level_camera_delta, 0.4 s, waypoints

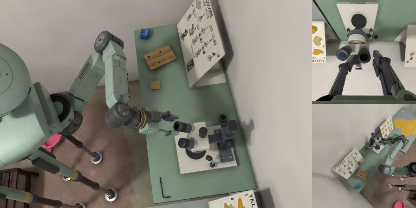R -33 1000 369, 71 70 8, -12 1 99, 49. Base. Camera 1295, -9 90 42, 100 10 0

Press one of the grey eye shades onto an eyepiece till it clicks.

R499498497500500501452 B500500501
